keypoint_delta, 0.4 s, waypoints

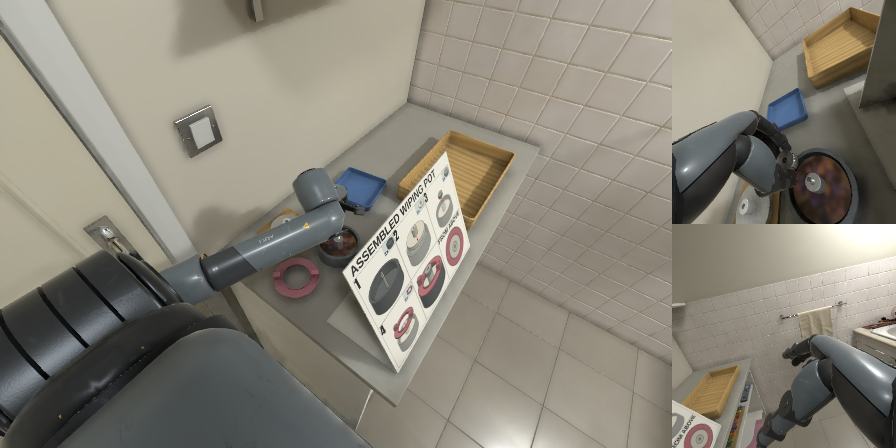R 499 316 86, -24 61 76, 89 -18 42, 96, tips 17 -13 122, 29 106 123, 6 107 125, -18 107 121. L 2 585 522, 1 100 1, -23 1 -97, 24, tips 17 -27 124, 26 -69 125, 6 -66 125, -14 -43 57. Base. Head 38 49. Camera 696, 0 76 65, 100 0 0

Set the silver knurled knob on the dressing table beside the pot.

R501500501 L494506583515500513481501484t501488497i500506498m500505498r500500500 B500500500
